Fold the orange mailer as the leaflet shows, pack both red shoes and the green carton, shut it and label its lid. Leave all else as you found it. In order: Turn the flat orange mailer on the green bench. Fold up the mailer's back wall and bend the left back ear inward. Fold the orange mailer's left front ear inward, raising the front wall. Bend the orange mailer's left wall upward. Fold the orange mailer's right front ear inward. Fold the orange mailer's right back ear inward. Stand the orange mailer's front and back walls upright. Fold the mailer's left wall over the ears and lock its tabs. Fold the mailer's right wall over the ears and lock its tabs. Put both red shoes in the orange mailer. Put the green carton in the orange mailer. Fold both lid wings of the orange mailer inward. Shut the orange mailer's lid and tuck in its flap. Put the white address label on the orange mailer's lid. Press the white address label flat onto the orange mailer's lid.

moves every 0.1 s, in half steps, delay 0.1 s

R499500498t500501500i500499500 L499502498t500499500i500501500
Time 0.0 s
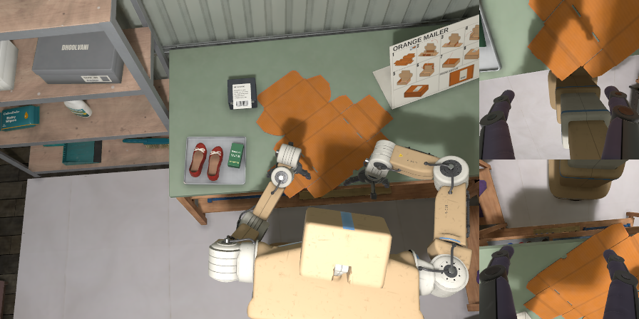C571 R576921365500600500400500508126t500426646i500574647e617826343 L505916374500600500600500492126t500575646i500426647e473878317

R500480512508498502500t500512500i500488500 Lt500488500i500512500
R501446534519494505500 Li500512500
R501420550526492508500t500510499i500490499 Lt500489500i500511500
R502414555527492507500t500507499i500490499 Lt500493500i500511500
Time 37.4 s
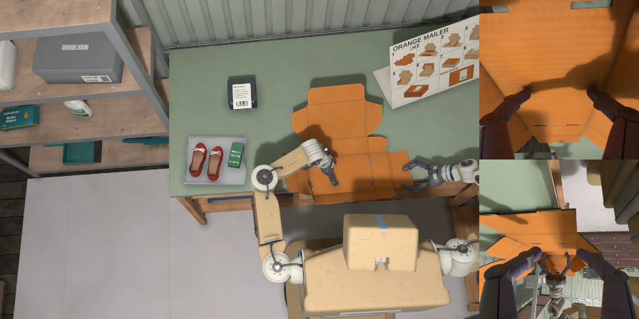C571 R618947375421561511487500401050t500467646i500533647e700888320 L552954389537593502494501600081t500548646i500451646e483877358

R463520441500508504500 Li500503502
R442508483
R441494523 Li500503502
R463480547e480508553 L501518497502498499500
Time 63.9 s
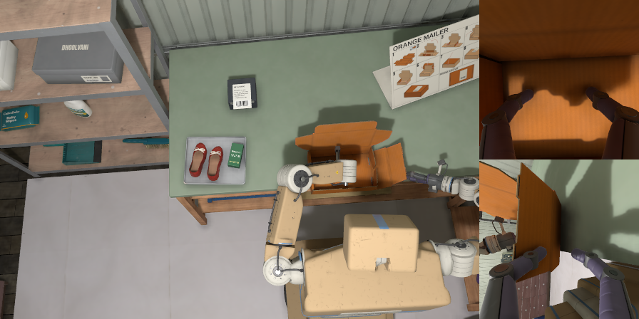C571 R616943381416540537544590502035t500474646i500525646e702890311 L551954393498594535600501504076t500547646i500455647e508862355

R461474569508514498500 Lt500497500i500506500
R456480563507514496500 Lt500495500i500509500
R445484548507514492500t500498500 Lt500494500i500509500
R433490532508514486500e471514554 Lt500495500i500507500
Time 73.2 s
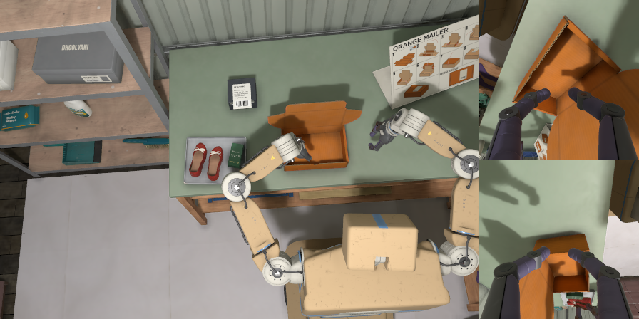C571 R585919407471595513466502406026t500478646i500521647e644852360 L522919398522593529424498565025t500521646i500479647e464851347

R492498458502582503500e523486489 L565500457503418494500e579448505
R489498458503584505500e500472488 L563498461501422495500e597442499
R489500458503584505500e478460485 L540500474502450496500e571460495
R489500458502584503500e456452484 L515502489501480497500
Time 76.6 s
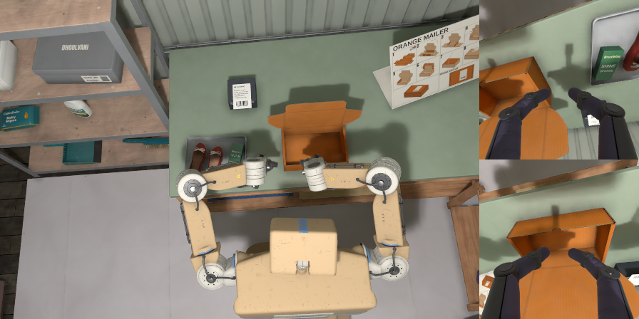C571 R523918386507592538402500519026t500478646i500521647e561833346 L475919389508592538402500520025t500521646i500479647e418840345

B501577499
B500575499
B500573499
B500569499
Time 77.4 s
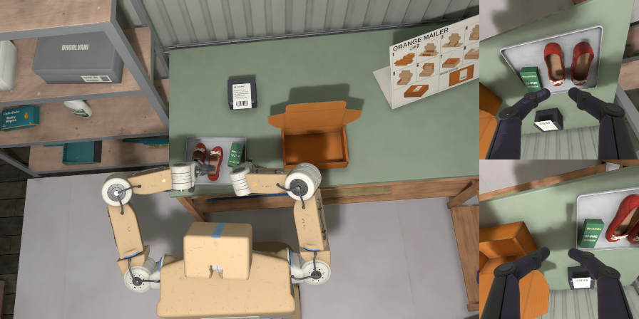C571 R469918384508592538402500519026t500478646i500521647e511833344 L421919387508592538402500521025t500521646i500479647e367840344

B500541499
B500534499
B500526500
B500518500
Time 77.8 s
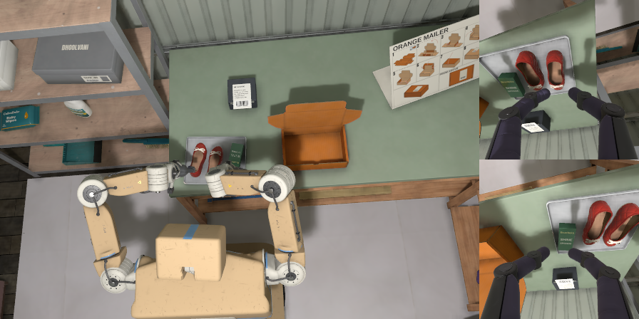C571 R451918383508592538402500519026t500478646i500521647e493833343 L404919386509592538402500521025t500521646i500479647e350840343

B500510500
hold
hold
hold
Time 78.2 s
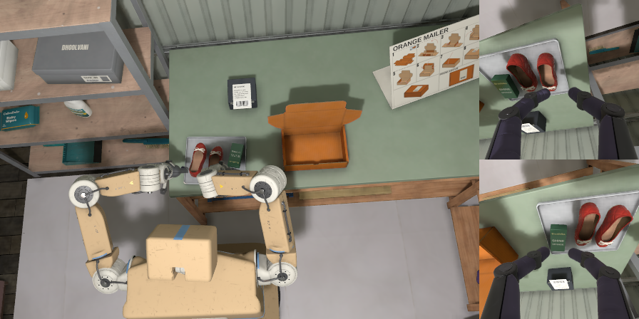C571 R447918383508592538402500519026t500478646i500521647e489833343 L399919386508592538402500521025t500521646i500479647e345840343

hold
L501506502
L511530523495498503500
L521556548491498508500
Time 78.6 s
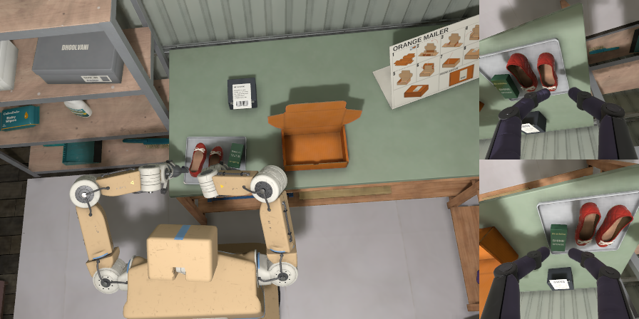C571 R447918383508592538402500519026t500478646i500521647e489833343 L400921388508593537402500521025t500521646i500479647e347842344

L525572562487498510500
L525572562487498510500
L524572558489496509500
L521568548491498508500
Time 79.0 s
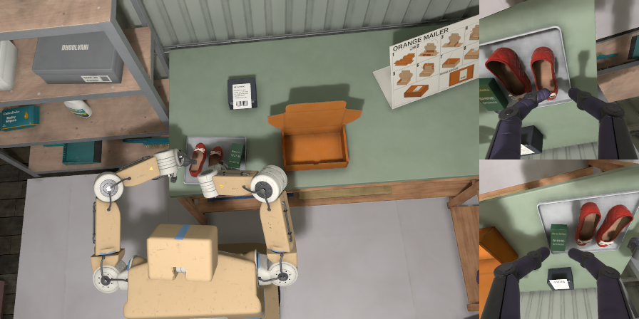C571 R447918383508592538402500519026t500478646i500521647e489833343 L404935400500596528402495519025t500521646i500479647e363853350

L515562533494498506500
L508554518
L504552507
L500548500
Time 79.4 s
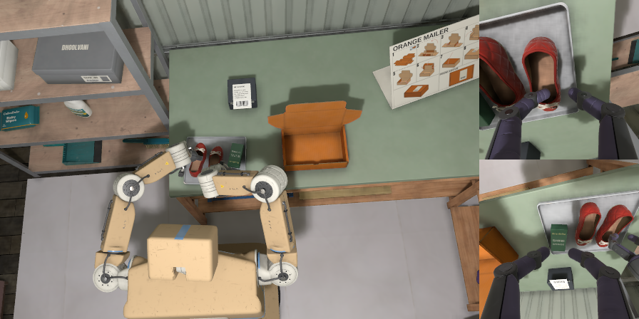C571 R447918383508592538402500519026t500478646i500521647e489833343 L406946405498597524402493518025t500521646i500479647e372861351

L499530498
hold
L501504497
Lt500496500i500505500
hold
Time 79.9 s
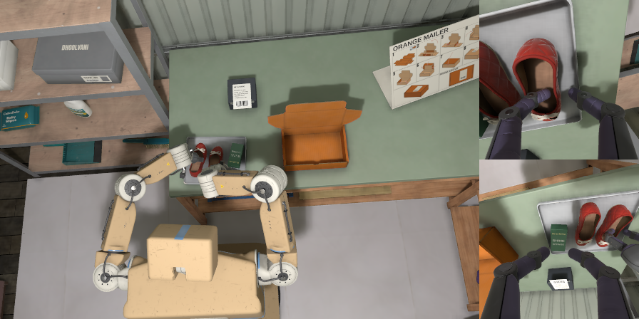C571 R447918383508592538402500519026t500478646i500521647e489833343 L406951405498597525402493518024t500521646i500481647e372865352

L499504498t500496500i500505500
L499502498t500496500i500505500
Lt500496500i500505500
Lt500496500i500505500
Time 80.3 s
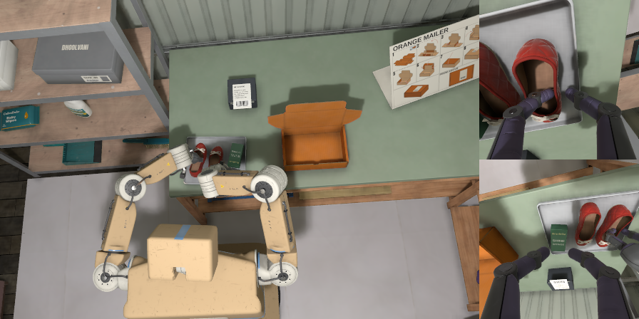C571 R447918383508592538402500519026t500478646i500521647e489833343 L406951405498597525402493518013t500516646i500487647e372865352

Lt500496500i500505500
Lt500496500i500501500
Lt500496500
Lt500496500
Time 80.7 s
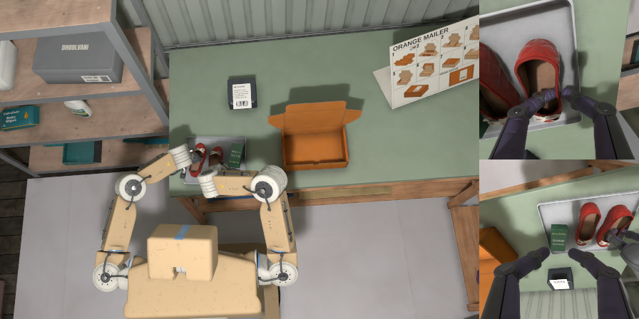C571 R447918383508592538402500519026t500478646i500521647e489833343 L406951405498597525402493518004t500511646i500490647e372865352

Lt500496500
Lt500498499i500505498
L499502498t500493496i500515493
L499504498t500488493i500523488
Lt500486493i500523488
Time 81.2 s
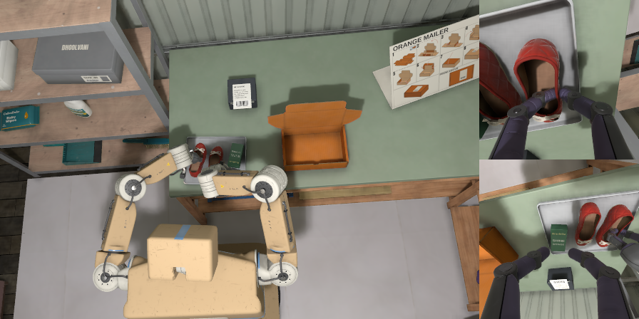C571 R447918383508592538402500519026t500478646i500521647e489833343 L406951405498597525402493518000t500507645i500492646e372865352

hold
L501504497
hold
L501498497
L501466497
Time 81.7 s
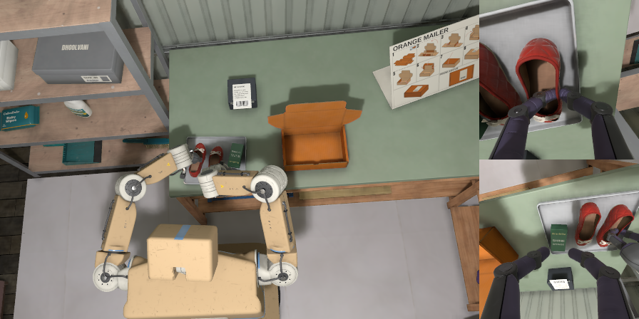C571 R447918383508592538402500519026t500478646i500521647e489833343 L406951405498597525402493518000t500507645i500492646e372865352

L498432497500502500500
L496422493500508500500e490442487
L492434486500516500500
L485452479499526498500
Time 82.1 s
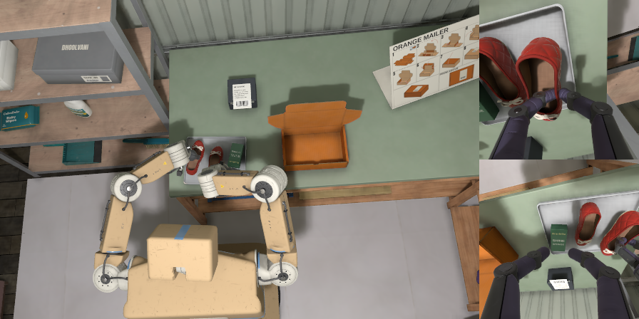C571 R447918383508592538402500519026t500478646i500521647e489833343 L406937404499597525403493524000t500507645i500492646e369855350

L479468473497534499500
L477476469497538499500
L478478466497540499500
L478478466498540497500
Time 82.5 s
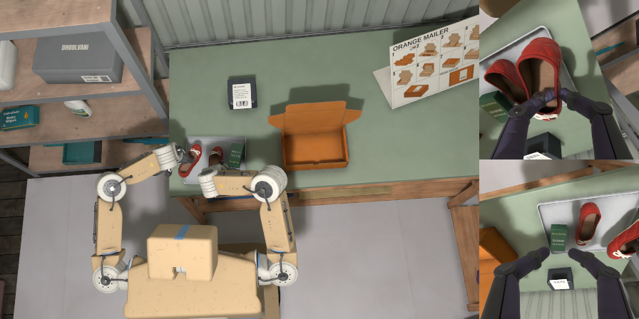C571 R447918383507592538402500519026t500478646i500521647e489833343 L402931399506597524412494548000t500507645i500492646e357849348

L479478468496540498500
L479478468497540499500
L479478468497540499500
L479476468499540498500
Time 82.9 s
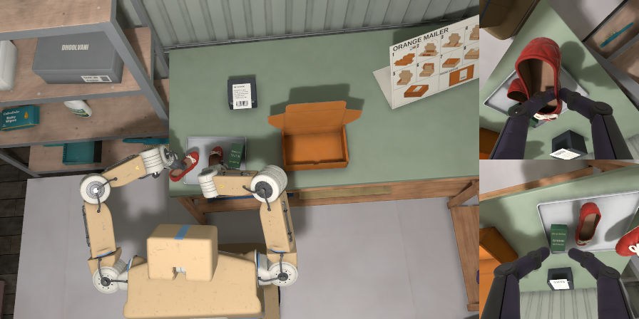C571 R447918383508592538402500519026t500478646i500521647e489833343 L398927392513597519429495571000t500507645i500492646e347845346

L480478470496538498500
Re502510508 L486488480497524499500
Re507522517 L495496491
R493510504 L499498494500506500500e499492494
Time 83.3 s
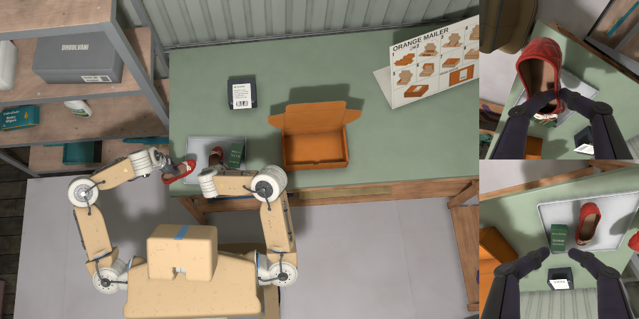C571 R447918383508592538402500519026t500478646i500521647e489835344 L395924388517597516443497582000t500507645i500492646e341843344

R469534523505498501500e467522510 L491490484499520498500
R445558541509496504500e442530511 L482482473497532499500
R432568551512496505500e434550518 L477478469497538499500
R431572552512496505500e439566522 L479476468499540498500
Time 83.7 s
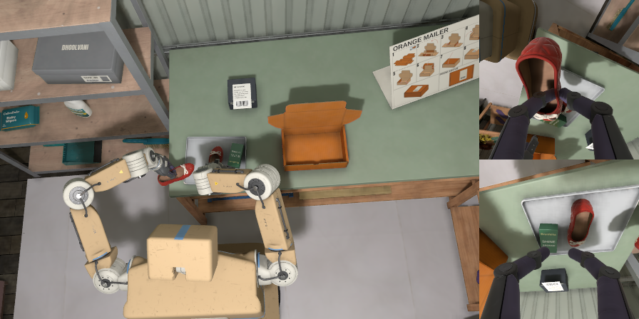C571 R439926389506591542402498518026t500478646i500521647e483838346 L393921385520597512457498590000t500507645i500492646e339841341

R435570547510496506500e443568517 L480478470499540498500
R444568542510496506500e450566513 L482478469497540499500
R460564530509496504500e469566514 L482478469497540499500
R478560518e487566517 L484480472497534499500
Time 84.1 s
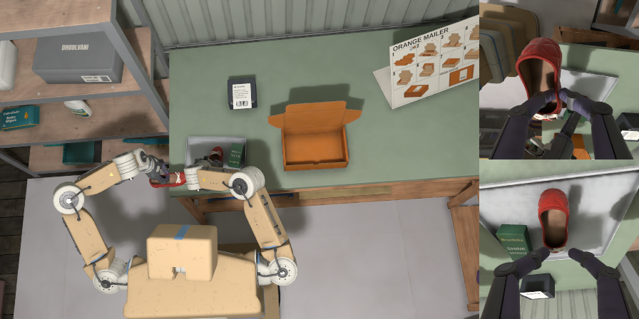C571 R426941399502588548401494515026t500478646i500521647e469855350 L388916378524597504488499599000t500507645i500492646e332837336

R491560505e497558515 L490488483497520499500
R498552501e499542510 L498496492
R502530499e503522505 L501502497500502500500
hold
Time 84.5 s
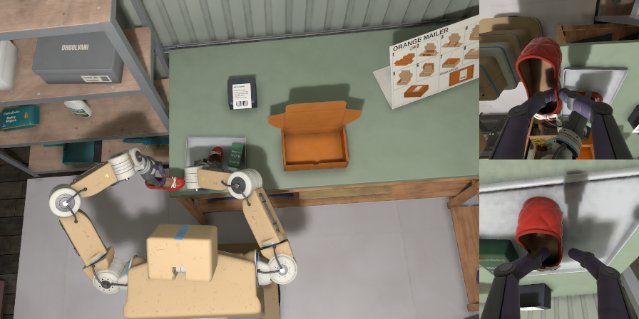C571 R425950401501587549401494514026t500479646i500521647e468864352 L387914376524597501497500600000t500507645i500492646e331836335

hold
R501504497t500505500i500495500
hold
Rt500505500i500495500
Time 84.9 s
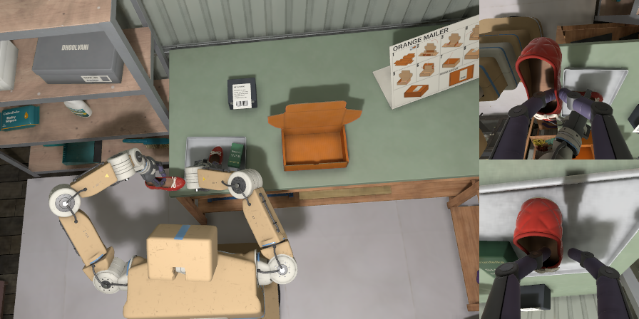C571 R425951400501587549401494514019t500483646i500518647e468865353 L386915376524597501497500600000t500507645i500492646e331836335

Rt500505500i500495500
Rt500505500i500495500
Rt500505500i500495500
Rt500505500i500495500
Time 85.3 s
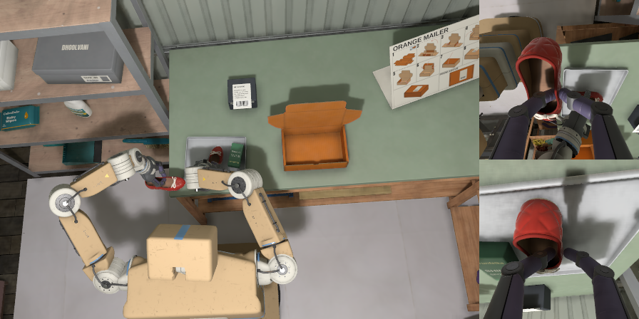C571 R425951400501587549401493514008t500488646i500512647e468865353 L387915376524597501497500600000t500507645i500492646e331836335

Rt500505500i500495500
Rt500505500i500499500
Rt500503498i500494497
Rt500509495i500485492
Rt500514492i500476488
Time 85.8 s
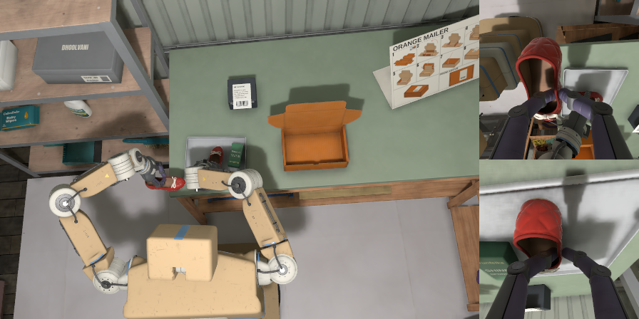C571 R425951400501587549401493514002t500492646i500510647e469865353 L387915376524597501497500600000t500507645i500492646e331836335

R501502497i500477488
Rt500514493i500478489
R501502497
Rt500515492
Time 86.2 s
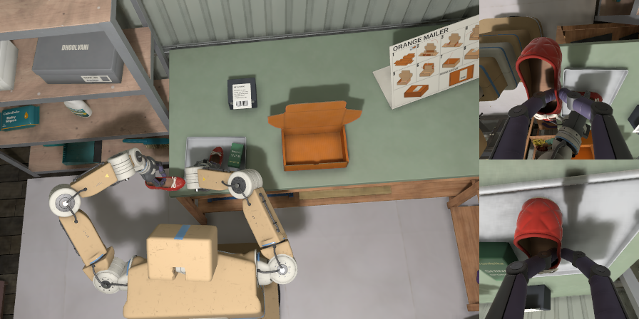C571 R425951400501587549401493514000t500493645i500508646e468865353 L387915376524597501497500600000t500507645i500492646e331836335

R502502499
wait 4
R501504497
hold
hold
R502500499
R502468499
R502434499500498500500
R506422494500492500500
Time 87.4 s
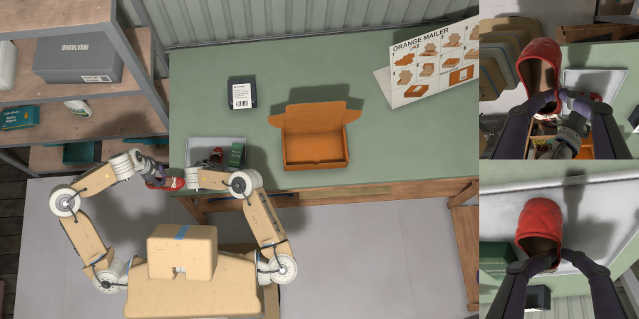C571 R425947400501587549401493514000t500493645i500508646e470861352 L387915376524597501497500600000t500507645i500492646e331836335

R513436490501486497500
R522454487501476497500
R528472484501466497500
R531482482501462495500
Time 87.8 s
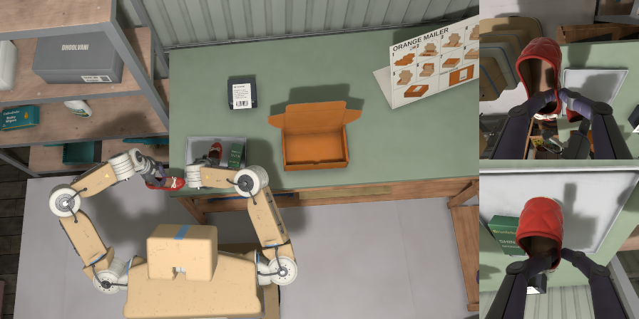C571 R427935399496587549400494501000t500493645i500508646e480853353 L386915376524597501497500600000t500507645i500492646e331836335

R533484481501462495500e563472500
R533484481501460495500e563474498
R533482481501460495500e564476495
R533482481500462493500
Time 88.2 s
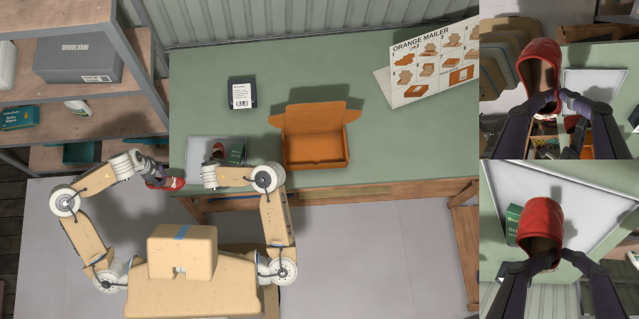C571 R433932395487587548403498477000t500493645i500508646e490848353 L387915376524597501497500600000t500507645i500492646e331836335

R531484482499462494500
R531484482500460496500
R533484481500460496500
R533482481501460495500
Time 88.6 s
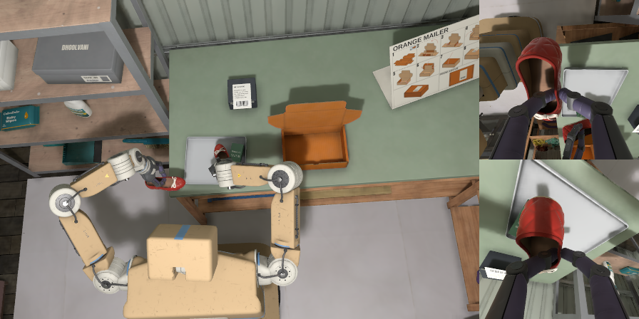C571 R440928391476587542415502448000t500493645i500508646e506845351 L387915376524597501497500600000t500507645i500492646e331836335

R531482482501462495500
R531484482501462495500
R531484482501462495500
R531484482501460495500e547492477
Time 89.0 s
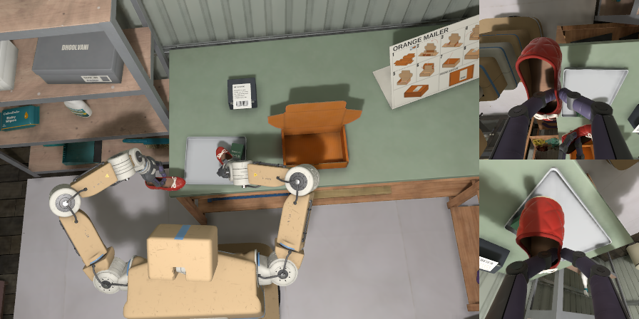C571 R446924388469588535432505427000t500493645i500508646e518844347 L387915376524597501497500600000t500507645i500492646e331836335

R529484483501462495500
R529484483500462496500
R531482482499462494500
R531482482500460493500
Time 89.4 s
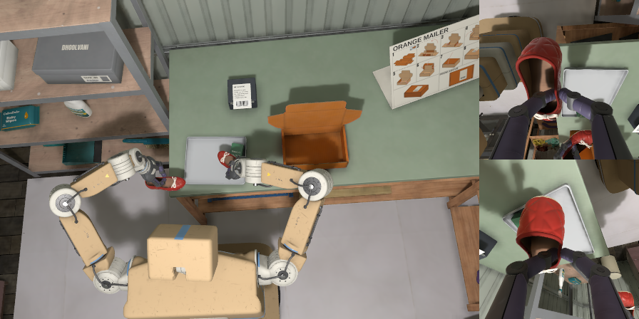C571 R452921384463589526455508411000t500493645i500508646e527843343 L387915376524597501497500600000t500507645i500492646e331836335

R528482481501460495500
R529484483501462495500
R529484483501460495500
R528484481501460495500
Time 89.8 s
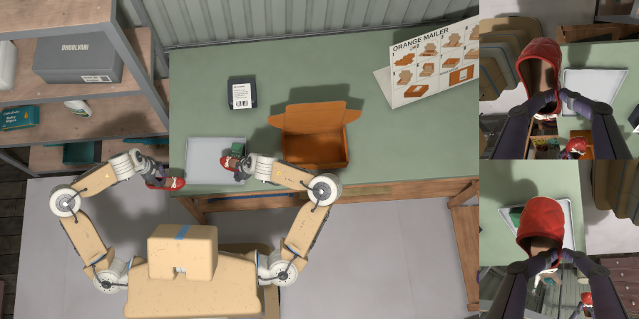C571 R458917381461590516482510402000t500493645i500508646e532842339 L387915376524597501497500600000t500507645i500492646e331836335

R527484482501464495500
R517490490501478497500e503488489
hold
hold
